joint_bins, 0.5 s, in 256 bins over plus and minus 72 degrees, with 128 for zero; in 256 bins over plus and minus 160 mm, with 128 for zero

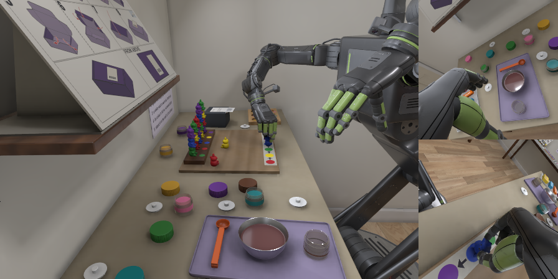R joints 91 58 -108 115 115 -49 -58, 355 -147 45, 0 0 -100, -19 98 0, 11, tips 15 29 125, 15 65 126, 6 44 74, -10 41 66, -22 39 59. L joints 37 86 -4 118 84 -88 28, 397 400 273, 0 0 -100, -100 0 0, 96, tips 15 12 123, 21 -106 124, 4 -106 125, -13 -107 122, -28 -104 102. Torso joints 349. Base. Camera 714 834 458, -12 -92 -37, -99 15 -6

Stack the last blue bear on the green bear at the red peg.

128 128 128 128 128 128 128 0 129 132 127 129 123 127 128 128 126 128 128 126 129 129 127 128 128 128 128 128 128 128 255 128 128 128 128 128 128 128 128 128 128 128 128 128 128 128 128 128 128 128
